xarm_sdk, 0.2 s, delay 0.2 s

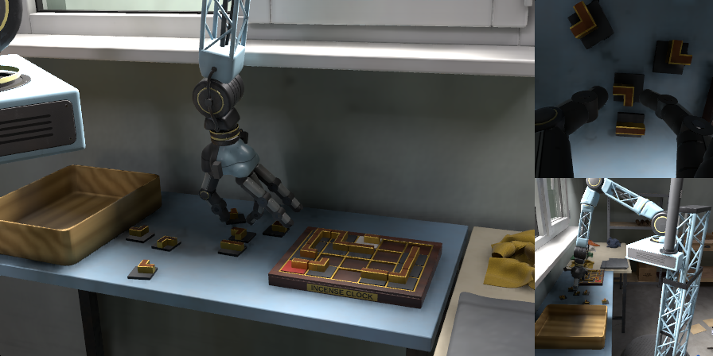R 581 264 56, 15 10 -98, 62 -79 2, 38, tips 0 -32 176, 30 124 157, 0 29 178, -30 125 157. Camera -61 -992 624, 47 82 -33, 86 -51 -3
arm.set_servo_cartesian([580.8, 263.6, 56.1, 179.0, -10.2, 38.4])
arm.set_gripper_position(211)
arm.move_thumb(0.0, -31.8, 176.0)
arm.move_index(30.3, 124.5, 157.0)
arm.move_middle(0.0, 29.3, 177.9)
arm.move_ring(-30.3, 124.6, 156.9)

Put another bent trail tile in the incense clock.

arm.set_servo_cartesian([581.1, 262.7, 46.0, 179.1, -10.1, 38.4])
arm.move_thumb(0.0, -32.0, 175.9)
arm.move_index(30.3, 124.4, 157.1)
arm.move_middle(0.0, 29.4, 177.8)
arm.move_ring(-30.3, 124.4, 157.6)
